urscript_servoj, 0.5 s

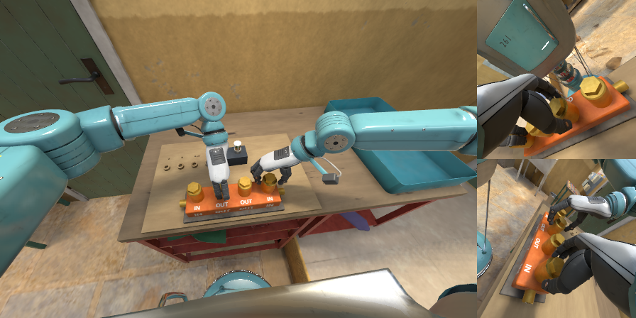R joints 100 58 -107 126 84 -40 -6, 399 -138 115, 0 -1 -100, 29 96 -1, 49, tips 14 14 124, 24 78 125, 6 78 125. L joints 92 10 -95 77 121 -91 -105, 400 13 116, 0 -2 -100, 99 15 0, 49, tips 16 -14 125, 23 -78 126, 6 -78 125. Torso joints 268. Base. Head -8 51. Camera 159 -10 536, 62 -8 -78, -13 -99 0
servoj([1.7527, 1.0119, -1.8735, 2.2002, 1.4702, -0.7018, -0.1006]) # right
rq_move(125) # right
set_thumb([0.014, 0.014, 0.124]) # right
set_index([0.024, 0.078, 0.125]) # right
set_middle([0.006, 0.078, 0.125]) # right
servoj([1.6140, 0.1678, -1.6525, 1.3521, 2.1098, -1.5962, -1.8369]) # left
rq_move(125) # left
set_thumb([0.016, -0.014, 0.125]) # left
set_index([0.023, -0.078, 0.126]) # left
set_middle([0.006, -0.078, 0.125]) # left
set_torso([0.268])
set_base([0.000, 0.000, 0.0000])
set_head([-0.1321, 0.8928])

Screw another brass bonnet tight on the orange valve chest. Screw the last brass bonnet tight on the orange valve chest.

servoj([1.6595, 0.7938, -1.7181, 1.8212, 2.1026, -1.1698, -1.3173]) # right
rq_move(123) # right
set_thumb([0.015, 0.015, 0.124]) # right
set_middle([0.006, 0.079, 0.125]) # right
servoj([1.6245, 0.5056, -1.6805, 1.7918, 1.9239, -0.9567, -0.8959]) # left
rq_move(123) # left
set_thumb([0.015, -0.014, 0.125]) # left
set_index([0.023, -0.079, 0.126]) # left
set_middle([0.006, -0.079, 0.125]) # left
set_base([0.000, 0.000, 0.0001])
set_head([-0.1308, 0.8919])
